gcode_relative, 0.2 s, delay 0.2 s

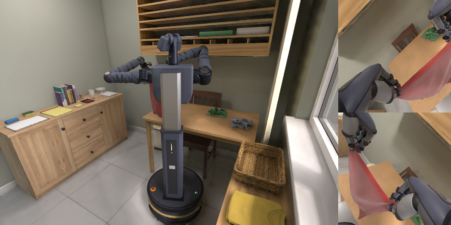R 318 64 443, 0 0 -100, 100 2 0, 0, tips 16 31 124, 21 47 125, 4 45 125, -13 47 122, -28 49 109. L 395 255 443, 1 0 -100, -85 52 0, 0, tips 16 -35 125, 22 -51 126, 4 -50 126, -12 -47 122, -28 -49 109. Base. Camera -1218 -146 788, 91 14 -39, 13 -99 -3

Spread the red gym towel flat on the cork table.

T1 G91 G1 X-4.9 Y1.9 Z4.7 A0.0 B-0.2 C0.3 S0.0
T2 G91 G1 X-4.3 Y2.1 Z5.6 A0.0 B0.0 C0.0 S0.0
